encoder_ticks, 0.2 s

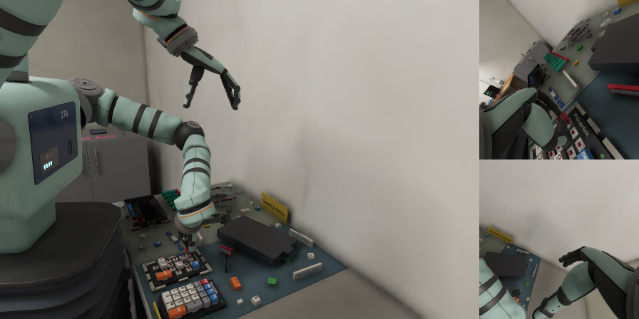R joints 136 47 -88 111 -114 96 -116, 405 3 1225, 0 0 -100, 100 0 0, 81, tips 13 -10 103, 18 89 104, 3 90 105. L joints 76 19 -89 91 138 -137 -104, 342 60 833, 0 0 -100, 39 -92 0, 5, tips 15 -26 90, 15 -50 92, 6 -37 54. Torso joints 274. Base. Camera 390 -612 1297, 12 95 -30, 99 -12 2
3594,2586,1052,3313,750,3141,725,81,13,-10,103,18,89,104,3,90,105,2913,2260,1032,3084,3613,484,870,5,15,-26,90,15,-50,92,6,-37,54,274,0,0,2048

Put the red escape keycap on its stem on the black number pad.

3594,2586,1052,3313,750,3141,725,81,13,-10,103,18,89,104,3,90,105,2906,2255,1031,3080,3604,483,865,0,15,-29,89,15,-46,90,6,-37,54,274,0,0,2048
